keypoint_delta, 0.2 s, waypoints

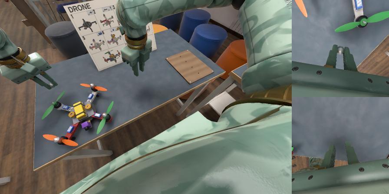R -30 314 313, 0 100 0, 65 0 76, 26. L -413 340 257, 0 100 0, -70 0 -72, 17. Base. Head -29 60. Camera 435, 0 87 50, 100 0 0

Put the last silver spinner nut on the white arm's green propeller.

R500500500 L505492485509500503490500496 E501500
